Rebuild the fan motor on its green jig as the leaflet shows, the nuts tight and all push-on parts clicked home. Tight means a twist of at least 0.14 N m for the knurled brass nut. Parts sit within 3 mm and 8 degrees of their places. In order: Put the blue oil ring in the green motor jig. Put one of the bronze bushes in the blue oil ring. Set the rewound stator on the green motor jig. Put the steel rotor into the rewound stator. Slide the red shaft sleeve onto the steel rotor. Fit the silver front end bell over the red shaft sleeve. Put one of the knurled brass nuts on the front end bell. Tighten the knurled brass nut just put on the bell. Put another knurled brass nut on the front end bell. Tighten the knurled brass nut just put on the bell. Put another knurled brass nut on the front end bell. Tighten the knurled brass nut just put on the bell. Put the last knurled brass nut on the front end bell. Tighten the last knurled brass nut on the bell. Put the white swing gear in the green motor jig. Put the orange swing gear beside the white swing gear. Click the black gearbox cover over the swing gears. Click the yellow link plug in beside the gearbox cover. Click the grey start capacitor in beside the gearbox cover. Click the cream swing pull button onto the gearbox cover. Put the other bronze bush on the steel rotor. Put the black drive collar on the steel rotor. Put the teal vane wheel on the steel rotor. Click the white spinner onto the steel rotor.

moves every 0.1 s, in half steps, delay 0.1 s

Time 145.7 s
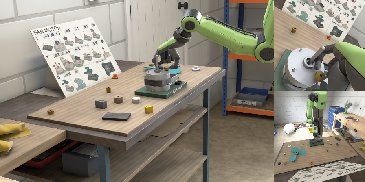C517 R526600640500600500428500569007t505531607i530561608m506545570r490542562e613576613

Rt505505499
Rt505504499
Rt506503498i496497498
Rt507503498i495497498
Rt507503498i494497498
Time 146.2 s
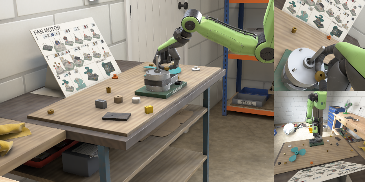C517 R526600639500600500428500569004t509533607i526561609m506545570r490542562e614576613

Rt508503498i494496498
Rt508503497i495495497
Rt507504497i496495497
Rt505504497
Rt503499499i499500499
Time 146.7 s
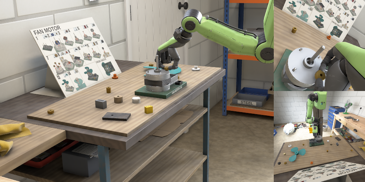C517 R526600639500600500428500569007t517531607i518563609m506545570r490542562e614576613

Rt502498500i500503500
Rt502497500i500504500
Rt498498500i502503500
Rt492499500i507501500
Rt487502500i511497500
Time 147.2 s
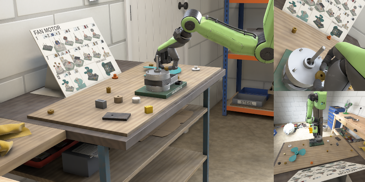C517 R526600639500600500428500569013t516528607i520567608m506545570r490542562e613576613

Rt487503500i510495500
Rt493504499i505494499
Rt500506499i500494499
Rt505507499i497493499
Rt506506499i496494499
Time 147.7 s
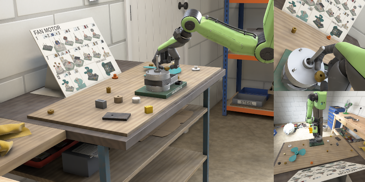C517 R526600640500600500428500569004t505533606i529559608m506545570r490542562e613576613

Rt505504499
Rt505504498i496497498
Rt506503498
Rt507503498i495497497
Rt508503498i494497498
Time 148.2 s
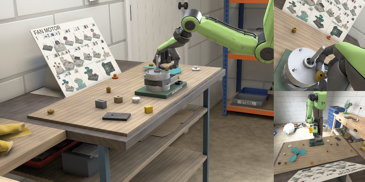C517 R526600639500600500428500569004t509533607i525561609m506545570r490542562e614576613

Rt509503498
Rt508503497i495495497
Rt507504497
Rt504499499i498499499
Rt503498499i500502499
